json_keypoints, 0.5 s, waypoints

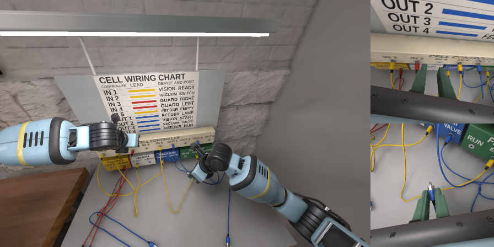R 429 -29 136, 26 42 -87, 84 -54 -1, 12. L 506 233 255, 67 0 -75, 1 -100 1, 21. Base. Head 0 34. Camera 96 0 642, 83 0 -56, 0 -100 0
{"right": {"points": [397.8, -79.5, 240.3, 415.7, -20.7, 135.9, 442.8, -38.1, 135.8]}, "left": {"points": [425.8, 233.3, 344.1, 505.9, 212.6, 254.7, 505.6, 253.9, 254.4]}, "base": [0.0, 0.0, 0.000], "head": [0.000, 0.600]}

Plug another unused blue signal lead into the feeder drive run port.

{"right": {"points": [425.7, -40.9, 178.6, 475.4, -9.8, 73.3, 482.9, -28.4, 73.3]}, "left": {"points": [425.8, 233.4, 343.9, 505.9, 212.6, 254.6, 505.6, 253.9, 254.2]}, "base": [0.1, 0.0, 0.000]}
